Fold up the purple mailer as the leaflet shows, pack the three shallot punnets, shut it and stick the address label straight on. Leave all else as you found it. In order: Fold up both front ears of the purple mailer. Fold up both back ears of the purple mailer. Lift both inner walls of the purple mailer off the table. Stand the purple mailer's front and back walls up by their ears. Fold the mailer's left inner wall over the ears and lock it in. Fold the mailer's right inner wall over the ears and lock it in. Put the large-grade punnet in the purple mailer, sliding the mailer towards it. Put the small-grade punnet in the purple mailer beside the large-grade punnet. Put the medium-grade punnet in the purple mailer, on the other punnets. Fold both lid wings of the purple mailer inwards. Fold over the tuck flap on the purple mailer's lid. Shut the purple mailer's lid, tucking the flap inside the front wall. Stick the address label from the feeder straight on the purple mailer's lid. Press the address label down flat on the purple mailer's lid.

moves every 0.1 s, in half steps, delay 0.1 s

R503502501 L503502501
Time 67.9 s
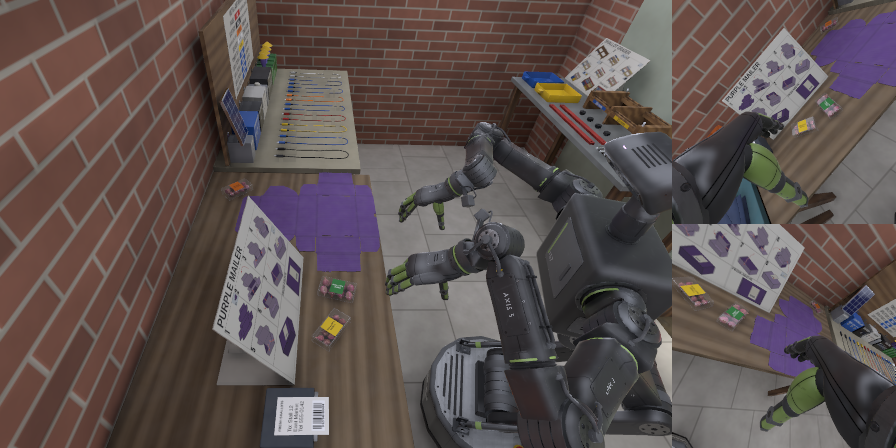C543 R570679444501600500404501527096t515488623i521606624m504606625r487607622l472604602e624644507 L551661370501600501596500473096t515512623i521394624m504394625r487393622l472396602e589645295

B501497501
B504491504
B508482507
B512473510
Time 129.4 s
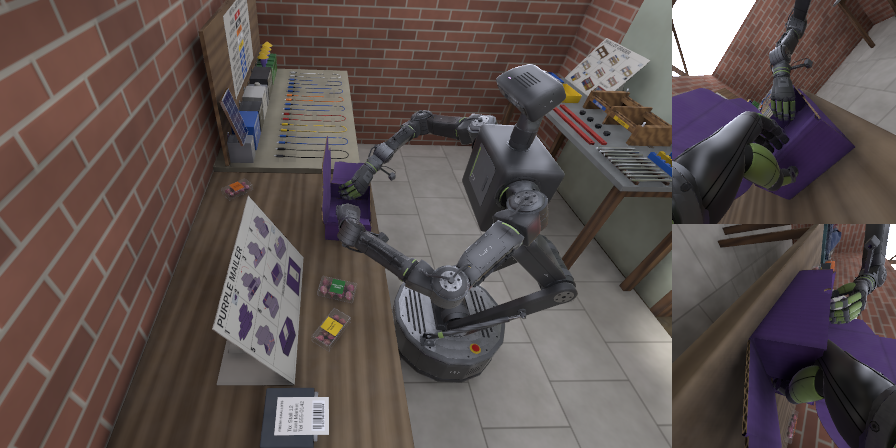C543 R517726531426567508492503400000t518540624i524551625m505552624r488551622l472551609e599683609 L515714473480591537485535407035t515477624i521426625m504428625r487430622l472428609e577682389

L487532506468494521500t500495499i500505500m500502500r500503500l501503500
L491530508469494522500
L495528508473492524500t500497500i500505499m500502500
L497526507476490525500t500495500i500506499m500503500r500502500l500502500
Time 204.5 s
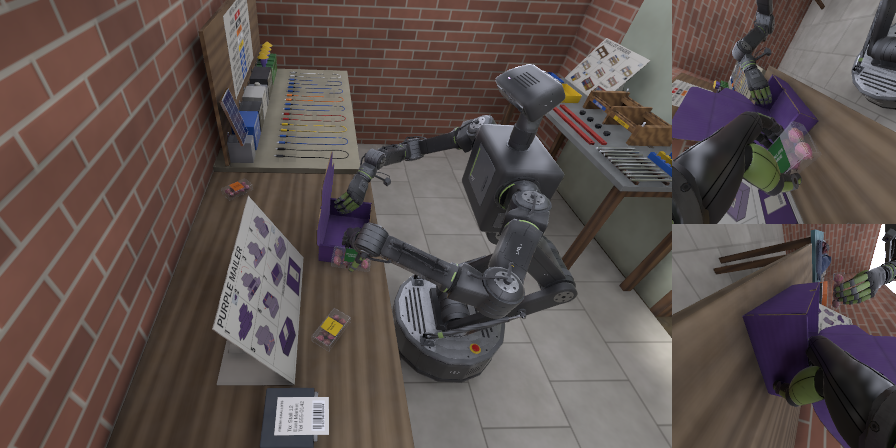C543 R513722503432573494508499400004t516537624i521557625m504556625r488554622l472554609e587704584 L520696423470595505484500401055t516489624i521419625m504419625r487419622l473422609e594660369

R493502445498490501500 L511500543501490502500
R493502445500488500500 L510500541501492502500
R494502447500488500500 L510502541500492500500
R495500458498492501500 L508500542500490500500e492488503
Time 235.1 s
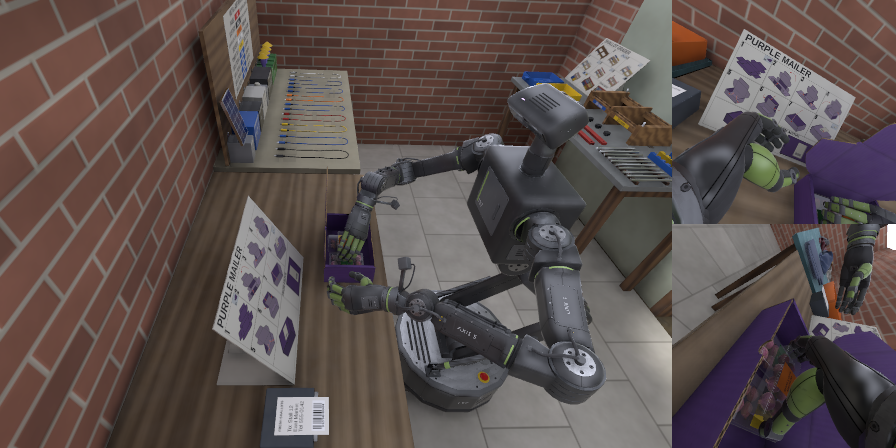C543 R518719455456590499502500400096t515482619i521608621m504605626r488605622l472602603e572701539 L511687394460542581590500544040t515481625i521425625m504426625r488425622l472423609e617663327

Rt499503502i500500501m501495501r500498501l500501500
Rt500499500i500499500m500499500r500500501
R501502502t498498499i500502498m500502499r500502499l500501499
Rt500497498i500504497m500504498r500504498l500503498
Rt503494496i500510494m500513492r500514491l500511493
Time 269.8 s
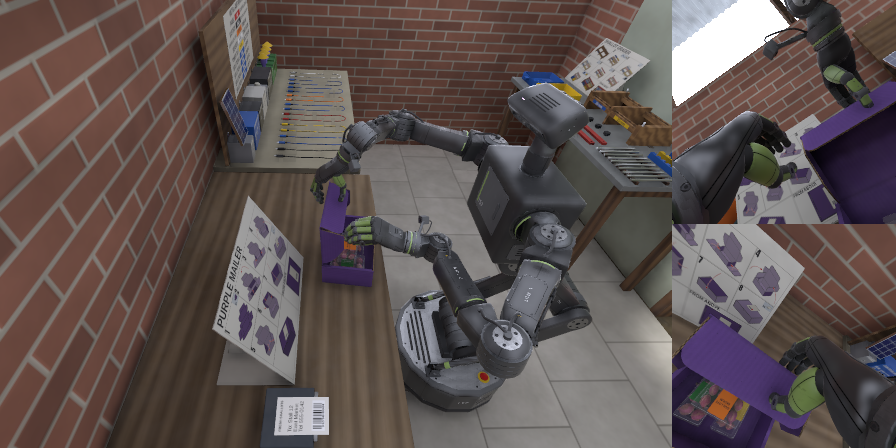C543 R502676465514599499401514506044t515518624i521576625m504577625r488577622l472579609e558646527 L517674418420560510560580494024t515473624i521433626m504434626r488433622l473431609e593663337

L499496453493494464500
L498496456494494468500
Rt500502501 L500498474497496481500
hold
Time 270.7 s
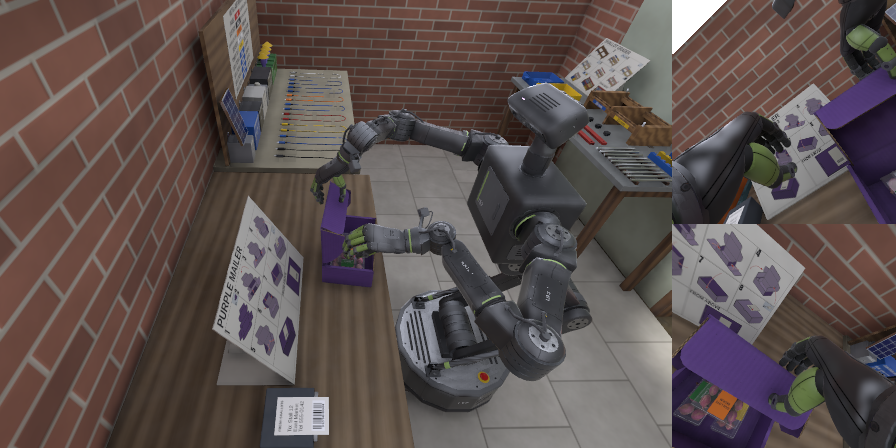C543 R502676465514599499401514506045t515517625i521576625m504577625r488577622l472579609e558646527 L517673407438578504578562495024t515473624i521433626m504434626r488433622l473431609e598657334

Le500494500
hold
L501502502
hold
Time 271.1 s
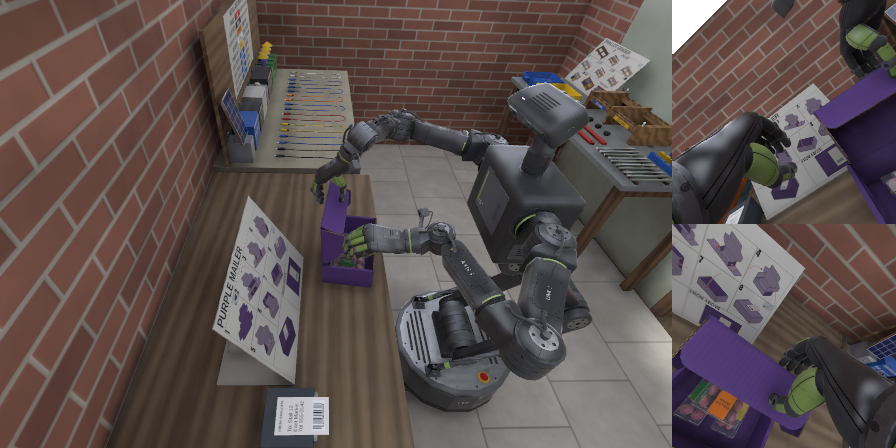C543 R502676465514599499401514506045t515516624i521576625m504577625r488577622l472579609e558646527 L517674407438578504578562495024t515473624i521433626m504434626r488433622l473431609e598656334

hold
R521512499500502496500t500501500i500495500m500495500r500495500l500495500 L502506458502496506500
R539520494498504494500t500500501 L504512414504494514500
R547522491501504497500m500495500r500495500l500495500 L507514396506494517500
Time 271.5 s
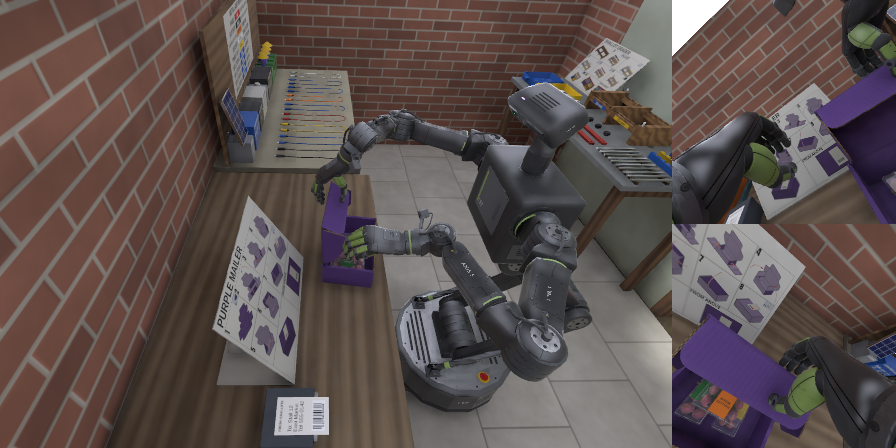C543 R505678464517599499402517507043t515516624i521574625m504574625r488574622l472576609e558647528 L517674401436576503576565497024t515473624i521433626m504434626r488433622l473431609e607658330

R548522493501504502500t501504500i500501500m500501500r500496500l500496500 L506514399506494517500
R547524496500504512500t501509499i500499500m500500499 L502514399506492517500
R546524497502502522500t502509499 L502514399505492516500
R543526496504500528500t502507499i500497499r500499500e506502525 L505514400505492516500
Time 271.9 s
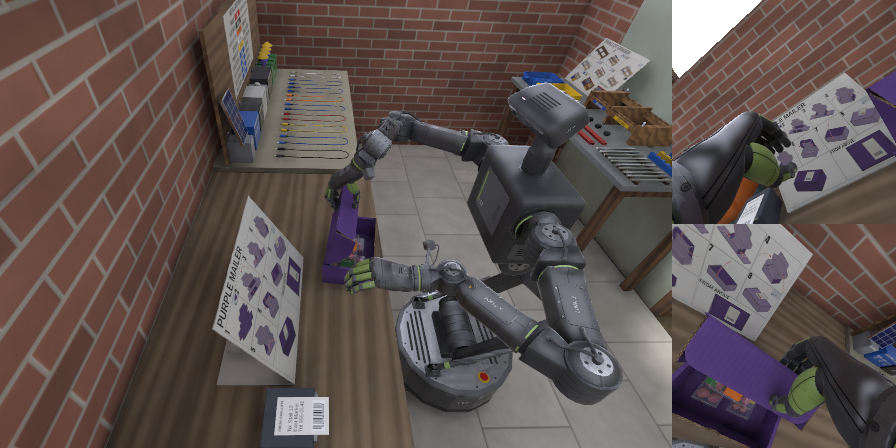C543 R516682463508600499401508510041t514517624i521573625m504573625r488571622l472572609e558649532 L518677375425566502566575504024t515473624i521433626m504434626r488433622l473431609e628660324

R543530496504500533500t502508499i500496499m500497500l500498500 L503514398506492517500
R543532496504502536500 L502516399506494517500
R538534497503502534500 L502516399505494516500
R535536499503500534500 L502516399505492516500
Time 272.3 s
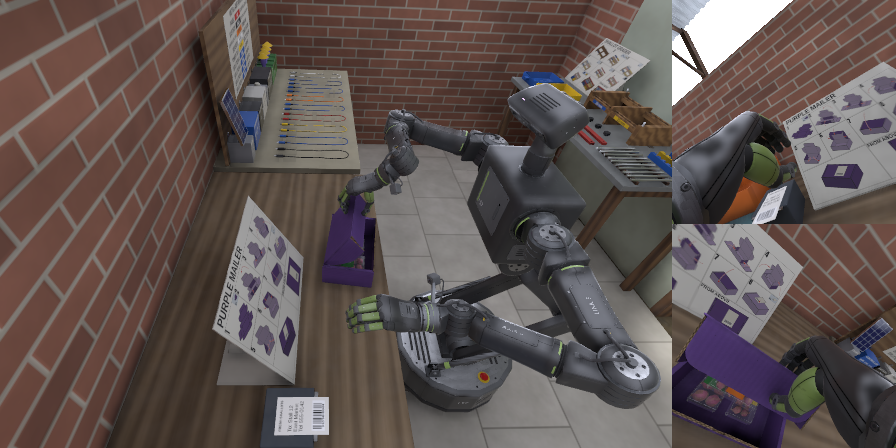C543 R523687462484599502402484510039t514518624i521572625m504572625r488571622l473570609e559650535 L518679354418557501557582510024t515473624i521433626m504434626r488433622l473431609e640659324

R534538497503500534500 L503514401506492517500
R531542497503500534500 L503514401506492517500
R528542499503500534500 L502520406505494516500
R525544498504500536500e491522468 L499544432503496512500
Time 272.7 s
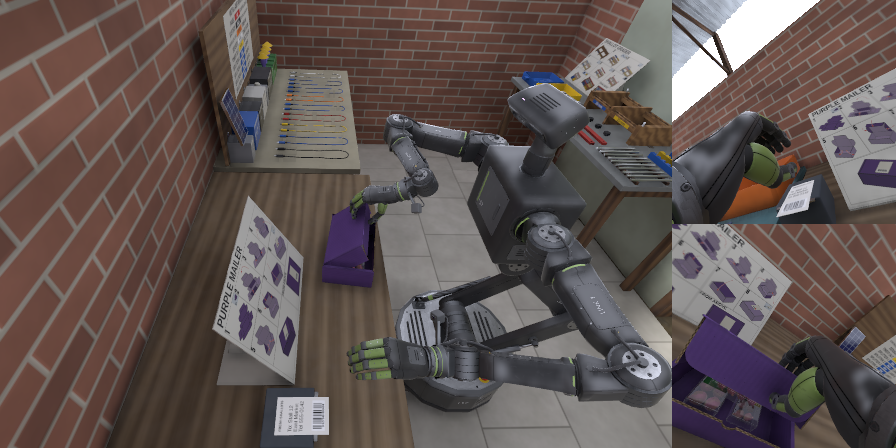C543 R529694461455589505411455509039t514518624i521572625m504572625r488571622l473570609e558655531 L519683329411545498544588517024t515473624i521433626m504434626r488433622l473431609e643658324

R524546497503502534500e489510457 L499564465503498508500
R523548495502500532500e491470430 L500546488e481510500
R518546495503500531500e499410391
R511528502504502521500e505420409 L501502502
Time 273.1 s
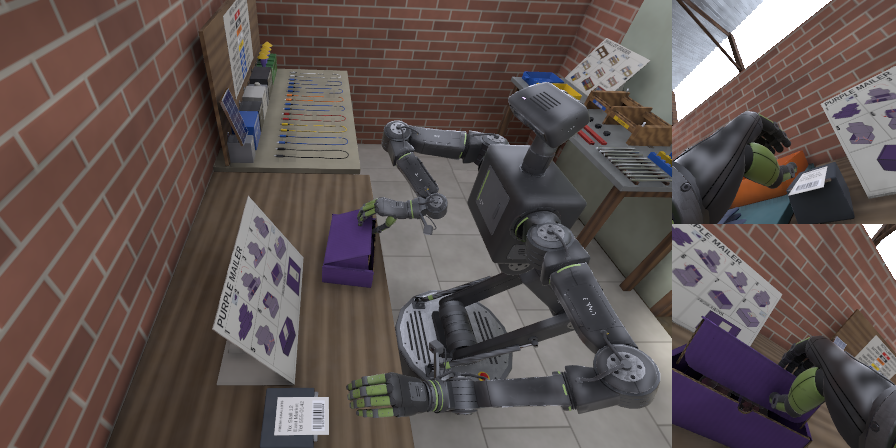C543 R533702460436577506424436507038t515518624i521572625m504572625r488571622l473570609e556648515 L519692324409542498541590518024t515473624i521433626m504434626r488433622l473431609e638660324

R500506504501502509500e505462463
L499502503
hold
R499502503501500497500t500505499r500498499l500499500
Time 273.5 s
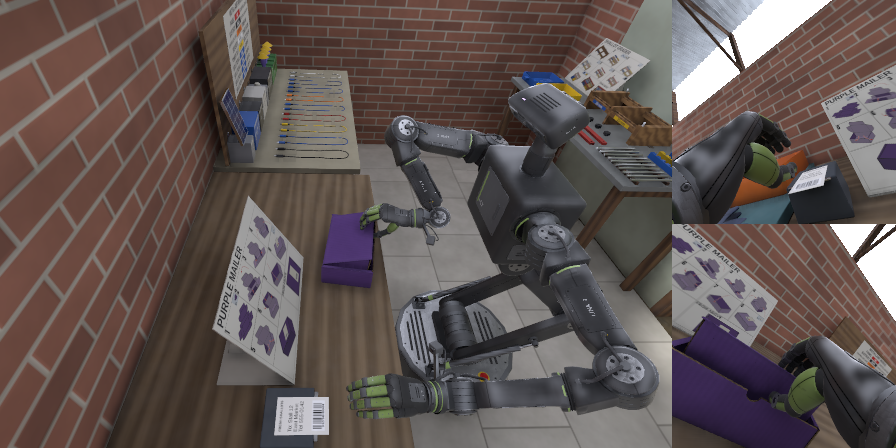C543 R534703460431572507428431507038t515519624i521572625m504572625r488571622l473570609e557643510 L519692324409542498541590518024t515473624i521433626m504434626r488433622l473431609e638660324

R503502501499500487500t500502500i500499500m500499500r500499500
R506500501497502473500t500499500i500501500m500501500r500501500l500501500
R509502499497502466500t500499500i500501500m500501500r500501500l500501500
R510506501497500466500i500499500m500499500e505484534
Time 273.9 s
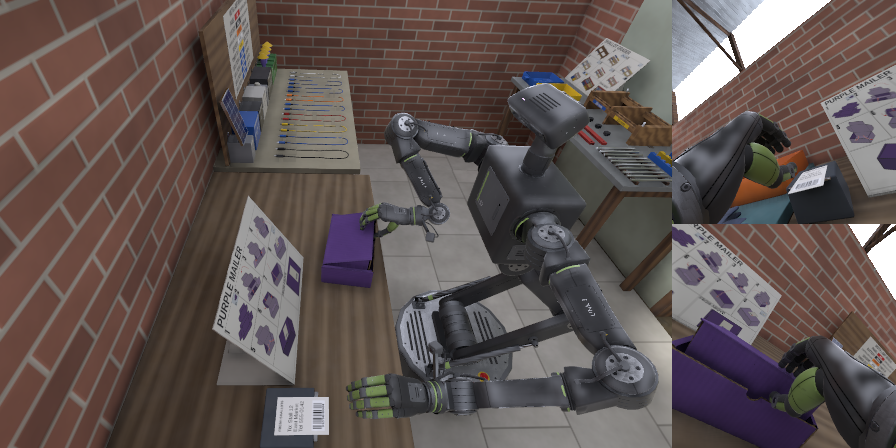C543 R535704460444583507418444509041t515519624i521574625m504575626r488572622l473570609e557642516 L519692324409542498541590518024t515473624i521433626m504434626r488433622l473431609e638660324

R510510501496500464500r500499500
R507510500495500466500t500500501
R506512501496500467500t500501500m500496499
R506514501497498469500t500501500
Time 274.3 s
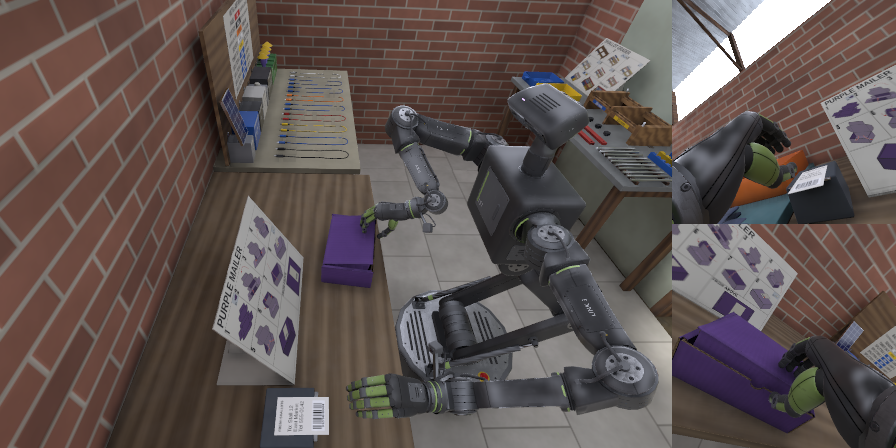C543 R537706460465594504407465511040t515519624i521572625m504575626r488571622l473570609e558641524 L519692324409542498541590518024t515473624i521433626m504434626r488433622l473431609e639660324

R504516500497498476500m500496499
R503516501498500482500m500497499
R501518502497500485500
R499516503497500488500m500498500e501504509
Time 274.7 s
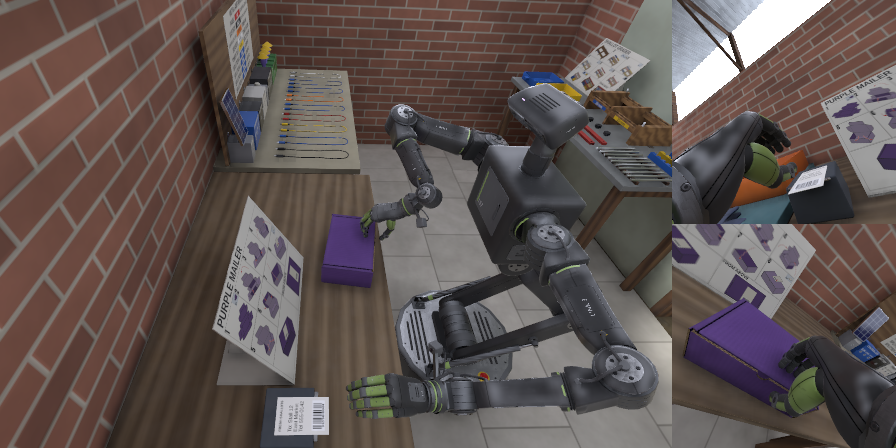C543 R539709460482598502402482511037t515520624i521572625m504572625r488571622l473570609e558643528 L519692324409542498541590518024t515473624i521433626m504434626r488433622l473431609e639660324

R499514503e501498502
R501512502
R498494504501500494500
R491472504499500491500
